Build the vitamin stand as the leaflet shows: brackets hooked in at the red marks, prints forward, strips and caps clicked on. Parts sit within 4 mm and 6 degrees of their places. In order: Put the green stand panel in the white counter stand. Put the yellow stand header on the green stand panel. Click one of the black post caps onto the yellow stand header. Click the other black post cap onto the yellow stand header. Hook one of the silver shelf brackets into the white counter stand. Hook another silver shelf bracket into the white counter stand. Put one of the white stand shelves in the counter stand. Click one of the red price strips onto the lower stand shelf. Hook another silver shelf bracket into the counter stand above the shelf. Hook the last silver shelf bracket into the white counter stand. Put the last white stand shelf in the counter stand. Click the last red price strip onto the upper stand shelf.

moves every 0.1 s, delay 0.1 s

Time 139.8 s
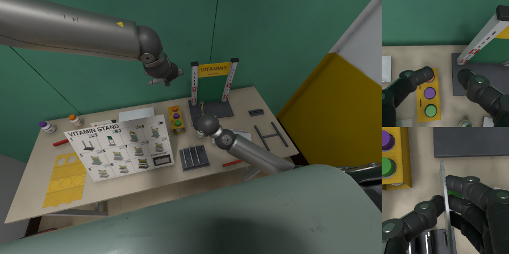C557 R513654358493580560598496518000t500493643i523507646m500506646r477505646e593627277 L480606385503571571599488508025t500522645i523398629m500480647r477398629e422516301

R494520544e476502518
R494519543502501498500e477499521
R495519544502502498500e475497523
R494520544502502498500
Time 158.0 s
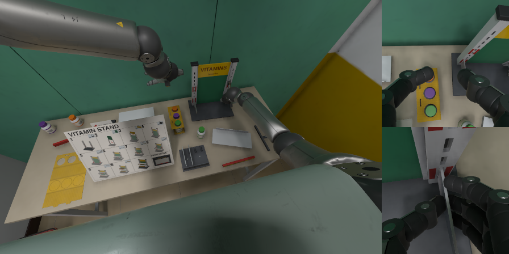C557 R561680419509580559599485505000t500493643i523508646m500507647r477507646e588615302 L480606384503571571599488508025t500522645i523398629m500480647r477398629e422516301

Rt500531479i500481490m500478487r500479488
hold
Rt500530479
Rt500524485i500485493m500483491r500484491
Rt500509496i500495498m500494498r500494498
Rt500499500i500501500m500500501r500501500
Rm500501500
R499501500t500499500
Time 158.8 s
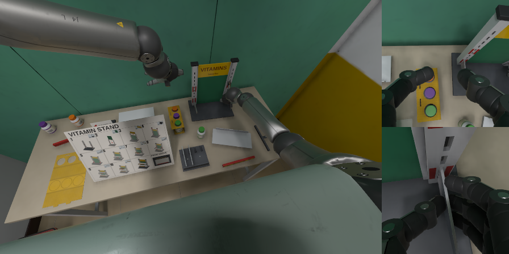C557 R561680419509580559599485505000t500493643i523509646m500508647r477509647e588615302 L480606384503571571599488508025t500522645i523398629m500480647r477398629e422516301

Ri500501500m500500499r500500499
Rt500497500i500503500m500502500r500502500
Rt500493501i500507500m500507500r500507500
Rt500490501i500506500m500507499r500507500
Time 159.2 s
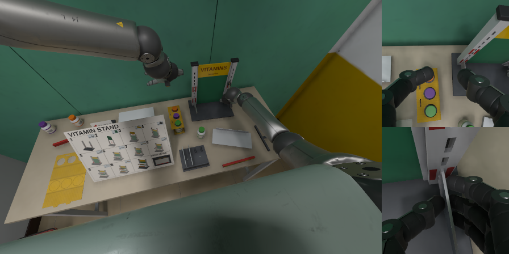C557 R560681419509580559599485505001t500491644i523510646m500510647r477510646e587615302 L480606384503571571599488508025t500522645i523398629m500480647r477398629e422516300

R500498498t500493501i500504500r500505500
Rt500497501m500502500r500502500
hold
hold
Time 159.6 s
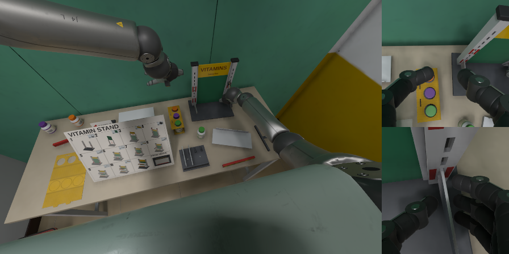C557 R561681419509580559599485505016t500483645i523516646m500516647r477516646e588615302 L480606384503571571599488508025t500522645i523398629m500480647r477398629e422516300

R499498498
R499496497
R500493496
R500490495
R500486493501500500500e506499499
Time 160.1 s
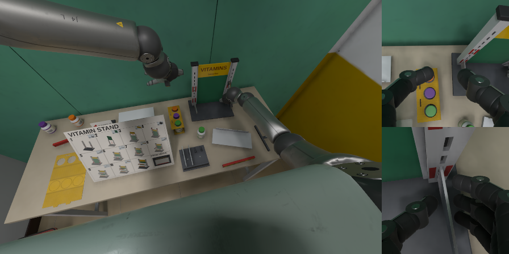C557 R561679418509580559599485505016t500483645i523516646m500516647r477516646e588615301 L480606384503571571599488508025t500522645i523398629m500480647r477398629e422516300

R500482491e508499497
R500480490e506500496
R500480491
R500484493
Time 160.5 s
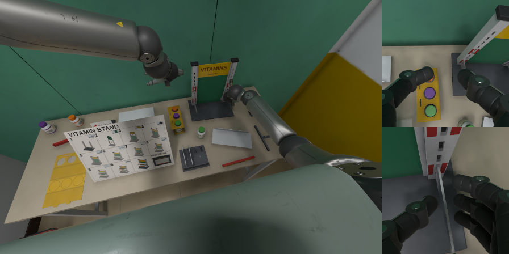C557 R561672415509580560599485505016t500483645i523516646m500516647r477516646e592616299 L480606384503571571599488508025t500522645i523398629m500480647r477398629e422516300

R499489494
R499493496
hold
hold
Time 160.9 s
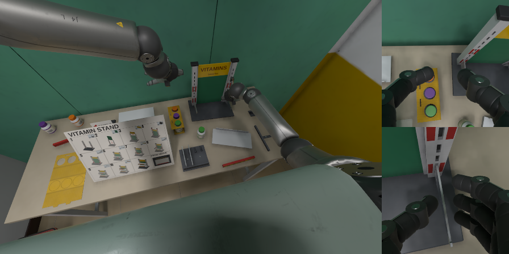C557 R562668413509580560599485505016t500483645i523516646m500516647r477516646e593616297 L480606384503571571599488508025t500522645i523398629m500480647r477398629e422516300

R499499499
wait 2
Re502495506
Re508488511
Re511483513
R501499499e511482514
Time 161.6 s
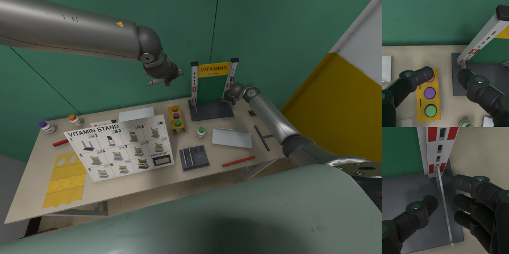C557 R561668414509580560599485505016t500483645i523516646m500516647r477516646e595614299 L480606384503571571599488508025t500522645i523398629m500480647r477398629e422516300

R501498499e510481514
R501498499e509481514
Re506483512
R500499498
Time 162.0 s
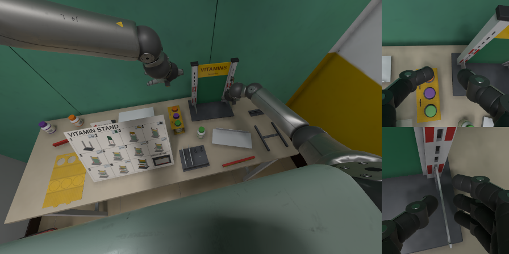C557 R561668414509580560599485505016t500483645i523516646m500516647r477516646e601606304 L480606384503571571599488508025t500522645i523398629m500480647r477398629e422516300

hold
hold
hold
R500499496500497500500t500497500i500502500m500502500r500502500
R500499493500493500500
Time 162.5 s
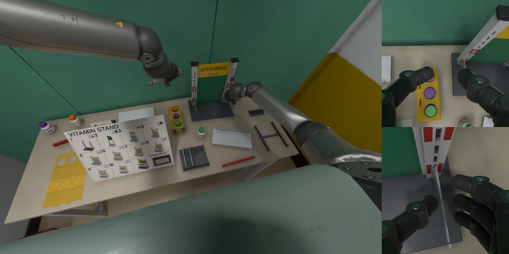C557 R561668414509580560599485506016t500483645i523516646m500516647r477516646e602604305 L480606384503571571599488508025t500522645i523398629m500480647r477398629e422516300

R501498490501488499500t500498500e511502489
R500497487501484499500e513504485
R501498485501482499500e514502484
R502497486501481499500
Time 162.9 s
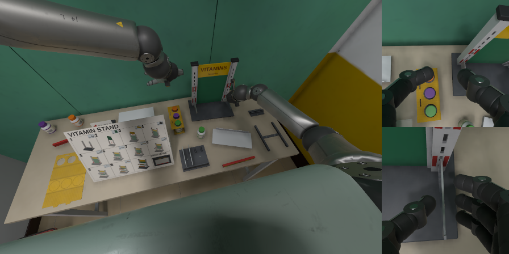C557 R562668410500579561596484522020t500481645i523518646m500518647r477518646e607604300 L480606384503571571599488508025t500522645i523398629m500480647r477398629e422516300

R502498487501482499500
R501498487501482498500
R501499487501481498500
R502498488502481498500
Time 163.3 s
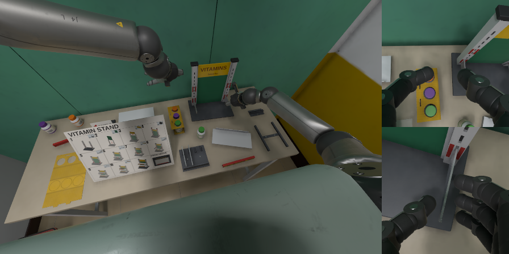C557 R562667404484578560586481547020t500481645i523518646m500518647r477518646e614601295 L480606384503571571599488508025t500522645i523398629m500480647r477398629e422516300

R503498488502482497500
R503498488501482497500
R502498488501482497500
R502498489502482497500
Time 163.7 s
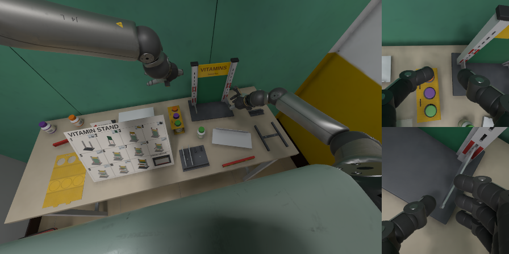C557 R563667399471577556569476568020t500481645i523518646m500518647r477518646e620596292 L480606384503571571599488508025t500522645i523398629m500480647r477398629e421516300

R502498490502482497500
R502498490502482496500
R502498490502482496500
R502498490502482496500
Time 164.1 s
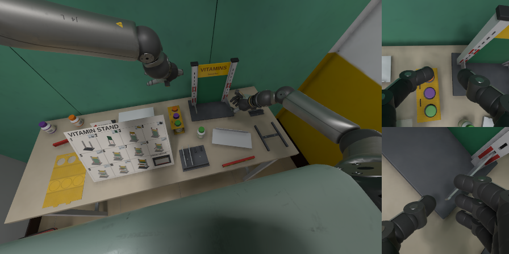C557 R564667395461577550546470584020t500481645i523518646m500518647r477518646e623592292 L480606384503571571599488508025t500522645i523398629m500480647r477398629e421516300

R502498490502482496500
R502498491502483496500
R502498491502482496500e500490509
R502498492503482496500e500489510
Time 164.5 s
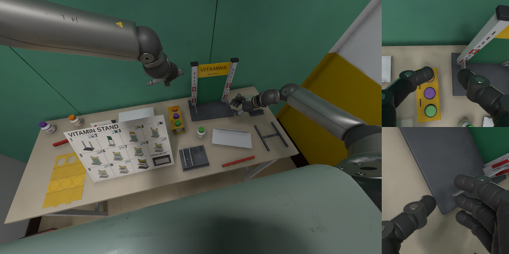C557 R565667391453578541520464591020t500481645i523518646m500518647r477518646e624589293 L480606384503571571599488508025t500522645i523398629m500480647r477398629e421516300

R502498493503483495500
R502499492503483495500
R502499492503482496500
R502498493503482496500
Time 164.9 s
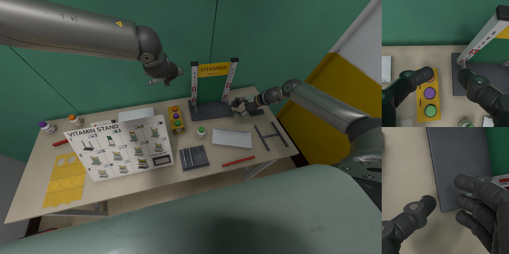C557 R566667388449580531492459591020t500481645i523518646m500518647r477518646e625585296 L480606384503571571599488508025t500522645i523398629m500480647r477398629e421516300

R501499493503482496500
R501499493503483496500
R501499494504483495500
R501499494504483495500
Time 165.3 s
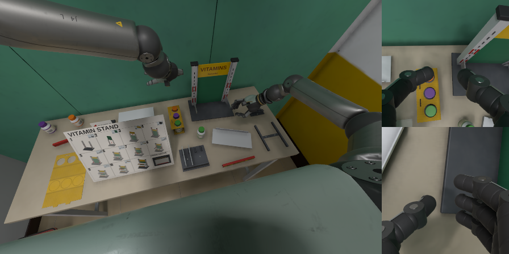C557 R567667385447582521466456583020t500481645i523518646m500518647r477518646e623583300 L480606384503571571599488508025t500522645i523398629m500480647r477398629e421516300

R501499494504482496500
R501499494504482496500
R501500494504483496500
R501500495504483496500
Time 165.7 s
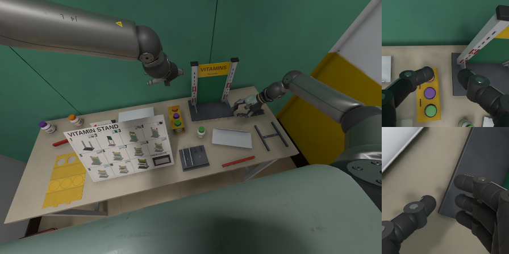C557 R568667383447584513442454567020t500481645i523518646m500518647r477518646e621582303 L480606384503571571599488508025t500522645i523398629m500480647r477398629e421516300

R501499495504483496500
R500499495504482496500
R499500495504482496500
R500501495504483496500
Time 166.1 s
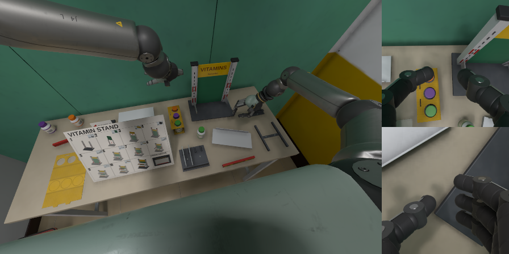C557 R568667381450586505424453546020t500481645i523518646m500518647r477518646e618580307 L480606384503571571599488508025t500522645i523398629m500480647r477398629e421516300

R500501495504483496500
R499500495504482496500
R499501495504482496500
R499501495504482497500
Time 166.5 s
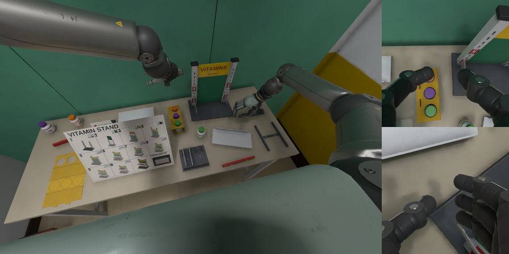C557 R569668380455589498413456521020t500481645i523518646m500518647r477518646e614579311 L480606384503571571599488508025t500522645i523398629m500480647r477398629e421516300

R498501495504483497500
R499501495504483497500
R499501494504482497500
R498502494504482497500
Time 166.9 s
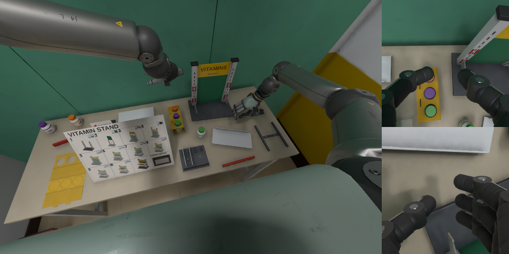C557 R569669378460591493409459494020t500481645i523518646m500518647r477518646e611577314 L480606384503571571599488508025t500522645i523398629m500480647r477398629e421516300

R497502495504482497500
R497502495504483497500
R497502494504482497500e492494508
R497502494503482497500e490493509
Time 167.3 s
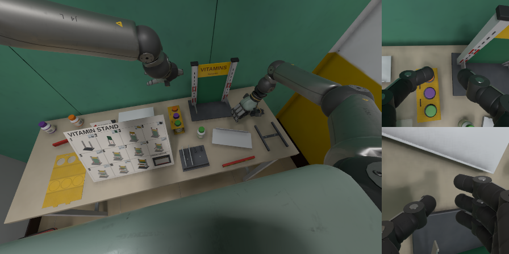C557 R568671376466594489413465467020t500481645i523518646m500518647r477518646e609577317 L480606384503571571599488508025t500522645i523398629m500480647r477398629e421516300

R497502494503482498500e490492510
R497502494503482498500
R497502494503482497500
R496503493502482497500
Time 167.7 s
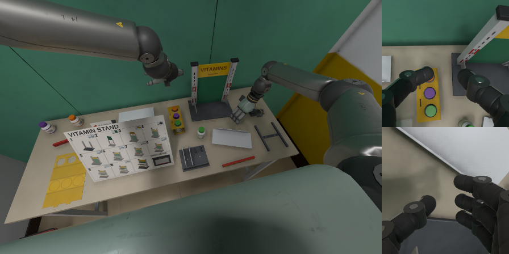C557 R568673374473595485424470442020t500481645i523518646m500518647r477518646e607573319 L480606384503571571599488508025t500522645i523398629m500480647r477398629e422516300

R496503493502482498500
R496503493502482498500
R496503493501482498500
R495503493501482498500e487497510
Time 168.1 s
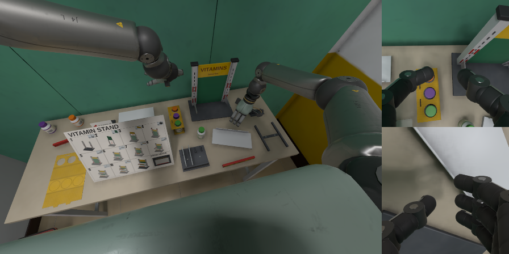C557 R566675372481597482442475422020t500481645i523518646m500518647r477518646e604573321 L480606384503571571599488508025t500522645i523398629m500480647r477398629e422516300

R495503493501482498500
R496502493500481498500
R496503492499481498500e485497508
R495503493500483498500e486494509
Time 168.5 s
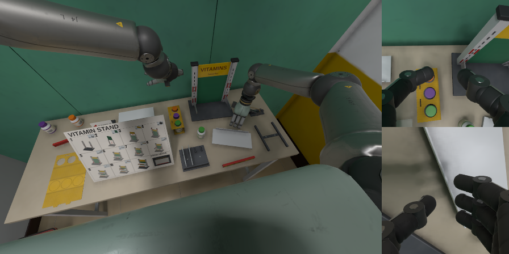C557 R565677369490597479466477409020t500481645i523518646m500518647r477518646e600572324 L480606384503571571599488508025t500522645i523398629m500480647r477398629e422516300

R496502494500487498500e488496507
R497501495500491499500
hold
R499499498500499500500
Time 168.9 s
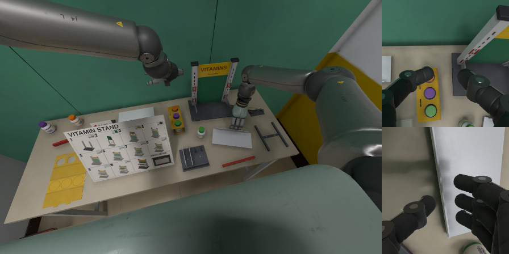C557 R564678367496597477485477404020t500481645i523518646m500518647r477518646e597569326 L480606384503571571599488508025t500522645i523398629m500480647r477398629e422516300

hold
hold
R497500498500499500500
R496503497500498500500
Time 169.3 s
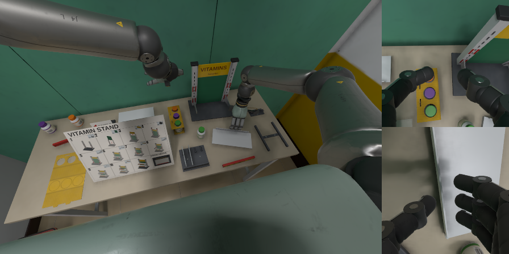C557 R564678367497597477486477404020t500481645i523518646m500518647r477518646e597570327 L480606384503571571599488508025t500522645i523398629m500480647r477398629e422516300

R496509496500498499500
R497515497500498499500
R499518498
R500518499
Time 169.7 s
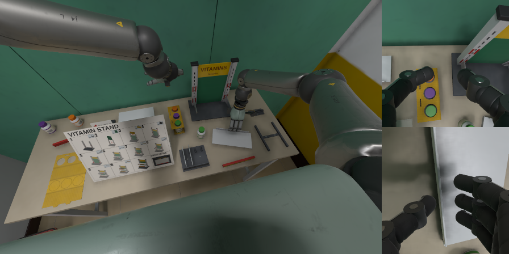C557 R563684366498597477489477403020t500481645i523518646m500518647r477518646e594572327 L480606384503571571599488508025t500522645i523398629m500480647r477398629e422516300

R500514498
R499508498
R499504498
hold
